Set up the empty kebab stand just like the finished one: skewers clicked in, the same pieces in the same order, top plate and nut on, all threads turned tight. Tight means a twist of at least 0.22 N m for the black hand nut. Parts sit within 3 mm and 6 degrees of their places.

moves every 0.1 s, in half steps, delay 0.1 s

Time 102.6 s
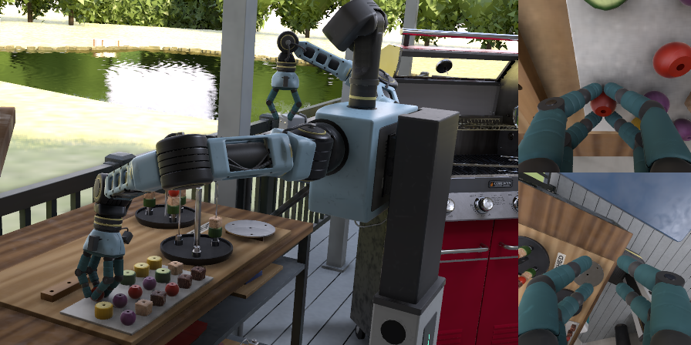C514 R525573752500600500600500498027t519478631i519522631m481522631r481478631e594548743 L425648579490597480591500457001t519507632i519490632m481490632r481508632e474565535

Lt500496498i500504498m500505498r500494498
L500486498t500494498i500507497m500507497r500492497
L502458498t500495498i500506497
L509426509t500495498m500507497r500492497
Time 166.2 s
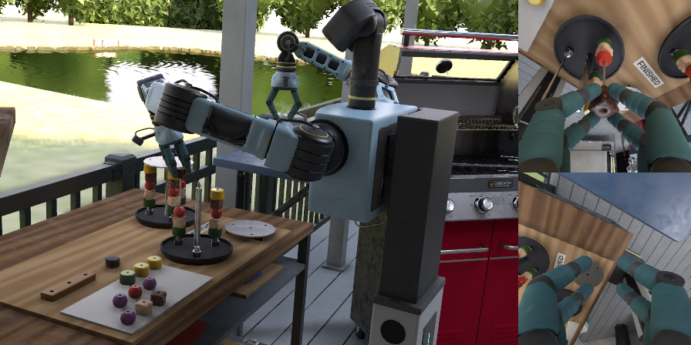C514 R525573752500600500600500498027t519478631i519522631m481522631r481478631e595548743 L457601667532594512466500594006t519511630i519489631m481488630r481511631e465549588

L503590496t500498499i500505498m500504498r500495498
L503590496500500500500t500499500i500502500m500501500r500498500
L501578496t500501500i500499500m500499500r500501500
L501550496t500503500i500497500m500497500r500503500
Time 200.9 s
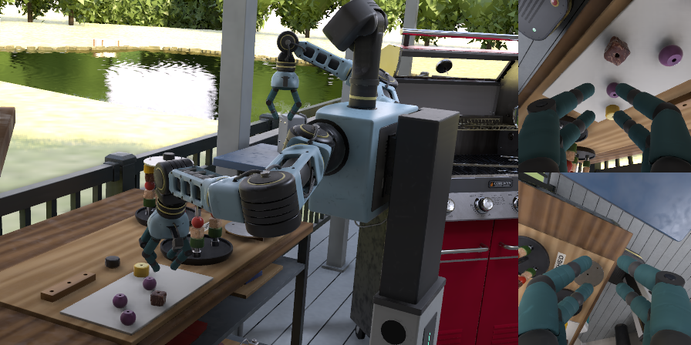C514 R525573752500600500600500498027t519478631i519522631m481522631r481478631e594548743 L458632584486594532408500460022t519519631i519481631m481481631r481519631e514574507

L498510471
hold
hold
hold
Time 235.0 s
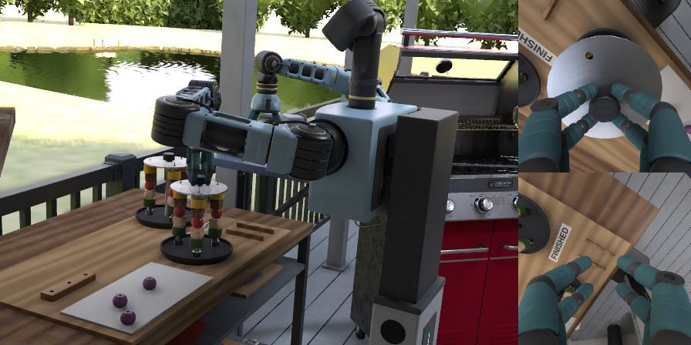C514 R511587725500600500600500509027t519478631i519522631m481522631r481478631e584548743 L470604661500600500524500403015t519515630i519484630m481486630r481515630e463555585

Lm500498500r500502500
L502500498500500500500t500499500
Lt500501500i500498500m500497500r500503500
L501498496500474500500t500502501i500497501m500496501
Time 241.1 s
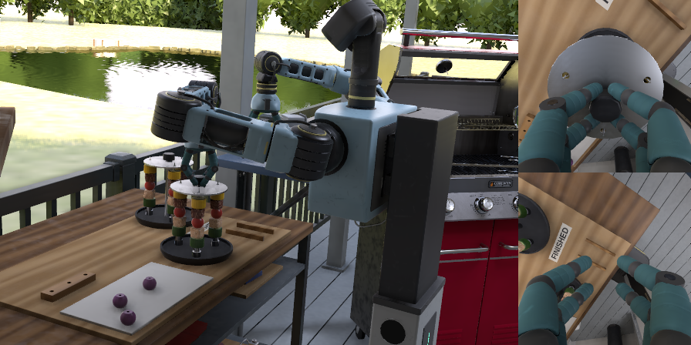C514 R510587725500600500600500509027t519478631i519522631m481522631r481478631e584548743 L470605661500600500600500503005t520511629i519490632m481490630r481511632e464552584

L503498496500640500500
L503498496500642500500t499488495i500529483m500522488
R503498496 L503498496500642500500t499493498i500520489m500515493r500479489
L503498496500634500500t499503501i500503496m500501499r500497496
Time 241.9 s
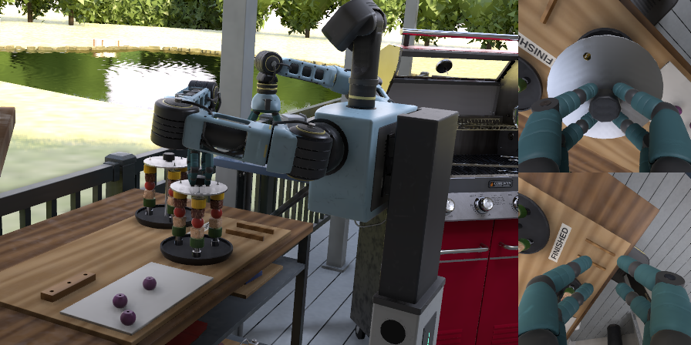C514 R511587725500600500600500509027t519478631i519522631m481522631r481478631e584548743 L470605661500600500520500402020t519519631i519483631m481483630r481517631e463556584

L500500498t499501500i500498500m500498500r500502500
Lt500499500i500501500m500501500
L500500498500474500500r500499500e502492502
L501500496500428500500t500499500
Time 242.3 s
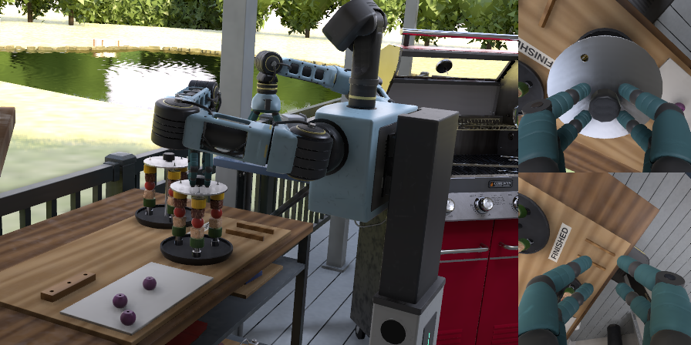C514 R511587725500600500600500509027t519478631i519522631m481522631r481478631e584548743 L470605661500600500518500402030t518523631i519477631m481477631r481523631e463556585

L503498496500386500500
L501498496500362500500
L500498498500352500500
L500500498500350500500
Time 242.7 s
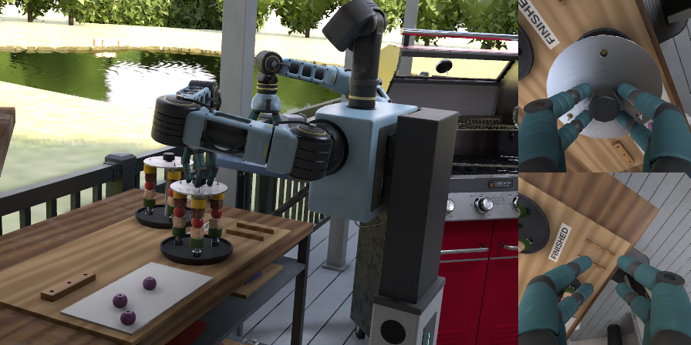C514 R511587725500600500600500509027t519478631i519522631m481522631r481478631e584548743 L470605661500600500563500422028t518522631i519478631m481478631r481522631e464554585

L502500498500348500500e502486498
L503498496502350500500
L503498496502350500500
L501498496500350500500
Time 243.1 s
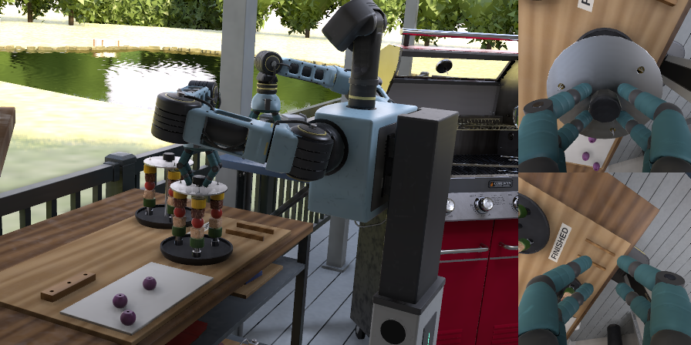C514 R511587725500600500600500509027t519478631i519522631m481522631r481478631e584548743 L470605661500600500600500496028t518522631i519478631m481478631r481522631e464553585

L500498498500348500500
L500498498500348500500
L502500498500348500500e504484501
L503500496500350500500
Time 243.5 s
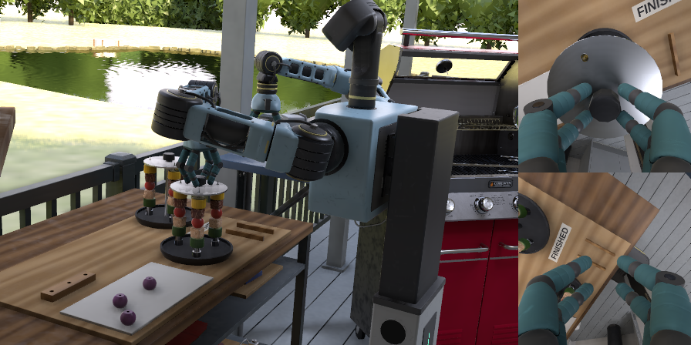C514 R511587725500600500600500509027t519478631i519522631m481522631r481478631e584548743 L470605661500600500569500572028t518522631i519478631m481478631r481522631e464551584

L503498496500350500500
L500498498500350500500
L500498498500350500500
L500500498498350500500e505482505
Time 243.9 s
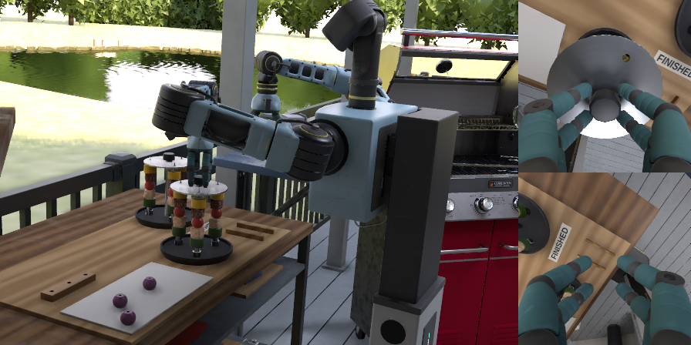C514 R511587725500600500600500509027t519478631i519522631m481522631r481478631e584548743 L470605661500600500491500600028t518522631i519478631m481478631r481522631e465548584

L502500498500348500500
L502500498500348500500
L503498496500348500500
L503498496500350500500
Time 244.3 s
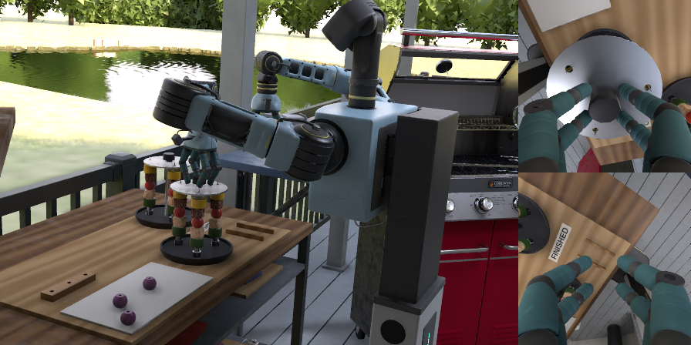C514 R511587725500600500600500509027t519478631i519522631m481522631r481478631e584548743 L470605661500600500419500559028t518522631i519478631m481478631r481522631e466545584

L501498496500350500500t500494500i500505500m500506500r500495500e507480505
L500500498500350500500
L500500498500350500500t500494500i500505500m500506500r500495500
L500500498500348500500t500494500i500505500m500506500r500495500
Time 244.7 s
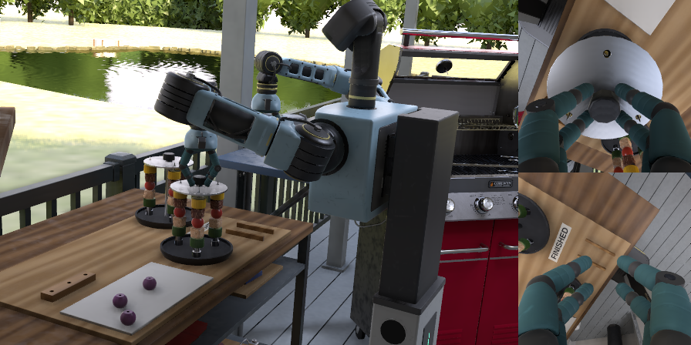C514 R511587725500600500600500509027t519478631i519522631m481522631r481478631e584548743 L470605661500600500402500478021t518518631i519481631m481482631r481519631e467542584

L500498498500374500500t500494500i500505500m500500499r500495500
L501498496500420500500t500499500i500505500m500499500r500495500
Li500499500r500495500
L502498498500488500500t500491496i500509496m500512496r500492496
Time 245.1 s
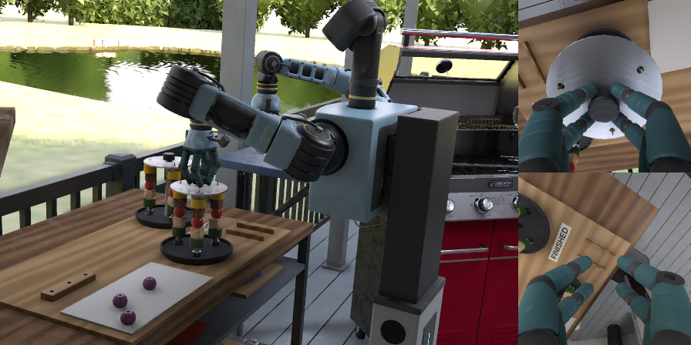C514 R511587725500600500600500509027t519478631i519522631m481522631r481478631e584548743 L470605661500600500441500419013t518514632i519485631m481483631r481514631e468539585

Lt500484493i500519491m500522491r500484492
Li500520491m500522491r500483492
Lr500484492
hold
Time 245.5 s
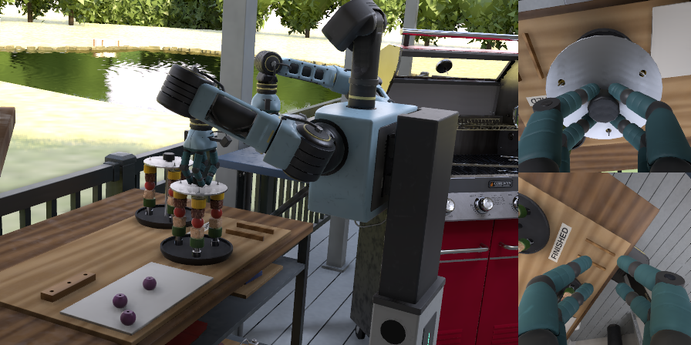C514 R511587725500600500600500509027t519478631i519522631m481522631r481478631e584548743 L470605661500600500446500416009t519512631i519487630m481486631r481511630e468539585

Lm500518492
hold
L502496498
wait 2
L502496498500544500500e500502500
L502496498500588500500
L502496498500624500500
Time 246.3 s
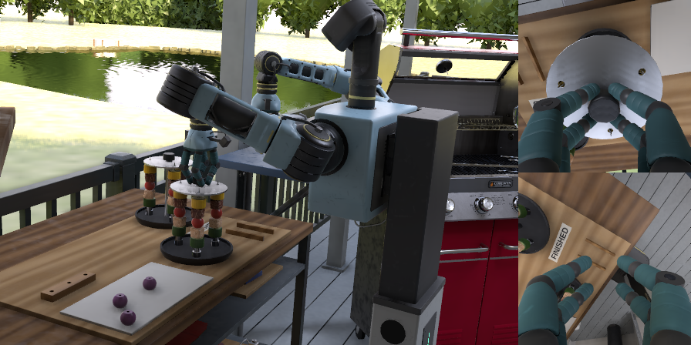C514 R511587725500600500600500509027t519478631i519522631m481522631r481478631e584548743 L470605661500600500437500422009t519512631i519487630m481487631r481512630e468539585

L503496496500636500500i500519491m500519491r500482491
L503496496500638500500t499485493i500522489m500521489r500480489
L503496496500640500500t499483492i500524487m500524487r500477488
L503496496500640500500i500525486m500525486r500476487
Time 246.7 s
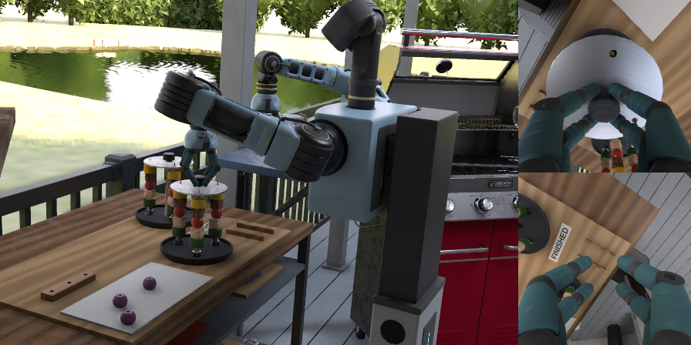C514 R511587725500600500600500509027t519478631i519522631m481522631r481478631e584548743 L470605661500600500401500486008t519511631i519487630m481487630r481511630e467542584

L503496496500640500500t499483492e496514501
L503496496500640500500
L503496496500640500500
L503496496500642500500
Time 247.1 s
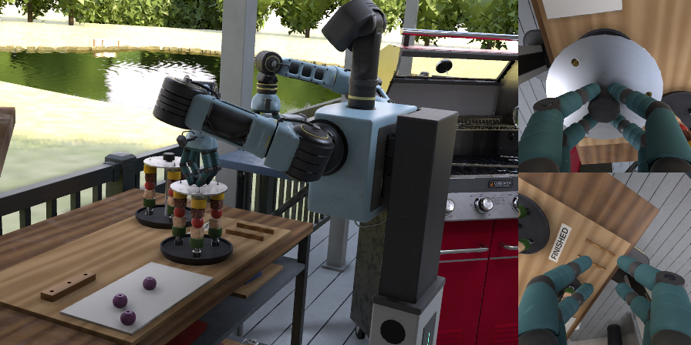C514 R511587725500600500600500509027t519478631i519522631m481522631r481478631e584548743 L470605661500600500420500560008t520511631i519487630m481488630r481511630e466545584

L503496496500642500500
L503496496500642500500
L503496496500640500500
L501496496500640500500e498510502
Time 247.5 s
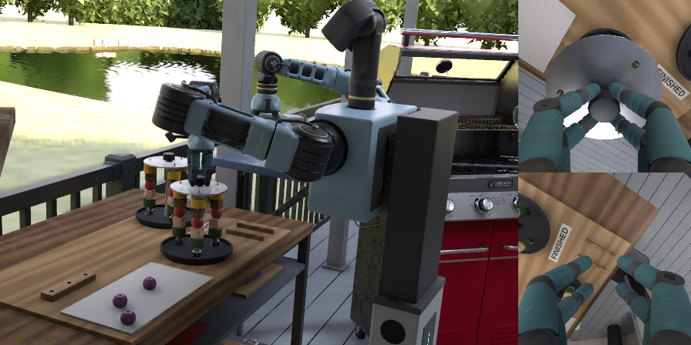C514 R511587725500600500600500509027t519478631i519522631m481522631r481478631e584548743 L470605661500600500488500599008t520511631i519487630m481488630r481511630e465548584

L501494496500640500500
L501494496500640500500
L501496496500640498500
L501496496500640500500
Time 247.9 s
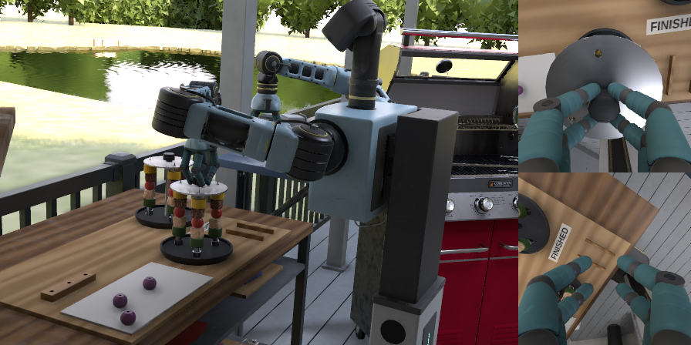C514 R511587725500600500600500509027t519478631i519522631m481522631r481478631e584548743 L470605661500600499562501579008t520511631i519487630m481488630r481511630e464550585

L501496496500640500500i501525486m501524487r501476487
L501496496500640500500
L501496496500640500500e499504504
L501496496500640500500
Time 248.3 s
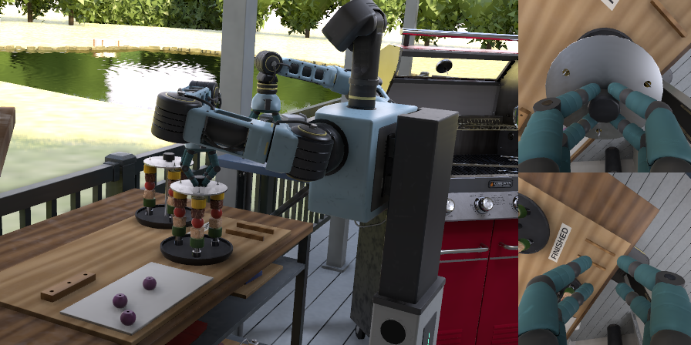C514 R511587725500600500600500509027t519478631i519522631m481522631r481478631e584548743 L470605661500600500599500512008t520511631i519488630m481488630r481511630e464553585

L500496498500642500500i501525486m501524487r501476487
L500496498500642500500t498483492i501525486m501524487r501476487
L500494498500642500500t499487495i501520491m501519491r501482491
L502496498500640500500t500496498i500507497m500507497r500494497
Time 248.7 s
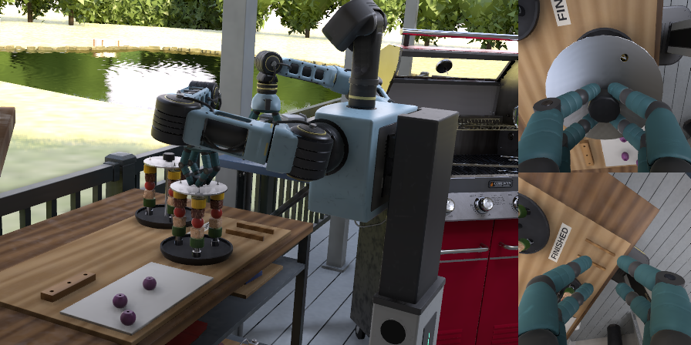C514 R511587725500600500600500509027t519478631i519522631m481522631r481478631e584548743 L470605661500600500578500437008t519511631i519487630m481488630r481511630e464554585

L502496498500632500500t500501500i500499500m500499500r500501500
L502496498500596500500t500503500i500497500m500497500r500503500
L502496498500554500500t500504500i500496500m500495500r500504500
Lt499509500i500492500m500491500r500507500
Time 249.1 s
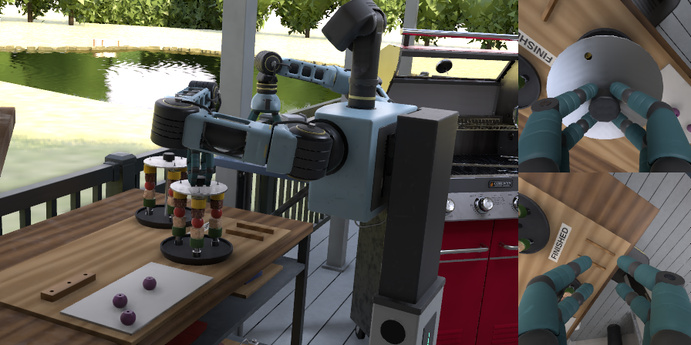C514 R511587725500600500600500509027t519478631i519522631m481522631r481478631e584548743 L470605661500600500522500402014t520514631i519484631m481485631r481515631e463556585

Lt499509500i500492500m500491500r500508500
Lt499505500i500496500m500496500r500505500
Lr500502500
Lt500499500i500501500m500501500
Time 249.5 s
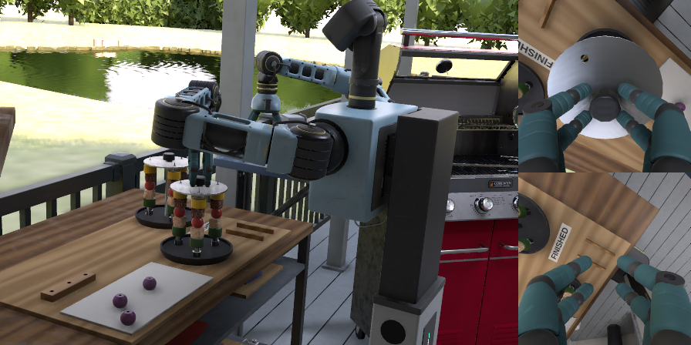C514 R511587725500600500600500509027t519478631i519522631m481522631r481478631e584548743 L470605661500600500517500401029t519522631i519478631m481477631r481522631e463556585

Lt500499500r500499500
L501500496
L501502496
hold
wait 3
